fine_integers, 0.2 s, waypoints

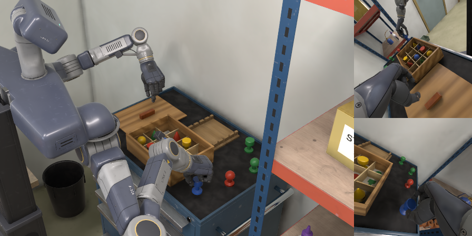R 378 -294 95, 12 7 -99, 96 -25 10, 17, tips 15 25 124, 15 69 125, 7 44 69, -10 40 62, -21 40 56. L 532 153 128, 0 -3 -100, 22 97 -3, 18, tips 15 -24 124, 15 -70 125, 6 -43 74, -10 -40 66, -22 -39 59. Base. Camera -350 -1043 1090, 53 62 -58, 76 -65 0
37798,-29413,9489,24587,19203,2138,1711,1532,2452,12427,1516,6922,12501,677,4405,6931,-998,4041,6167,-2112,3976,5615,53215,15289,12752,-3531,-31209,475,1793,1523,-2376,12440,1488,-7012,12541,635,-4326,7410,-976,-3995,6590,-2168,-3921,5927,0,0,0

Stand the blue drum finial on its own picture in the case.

39094,-26147,12733,23003,21255,2154,219,1606,3209,12263,1602,6223,12348,677,4405,6631,-999,4041,5867,-2103,3975,5471,53207,15308,12765,-3533,-31213,489,1804,1519,-2401,12438,1451,-6973,12588,628,-4334,7366,-976,-3996,6604,-2126,-3919,5865,-12,18,-1
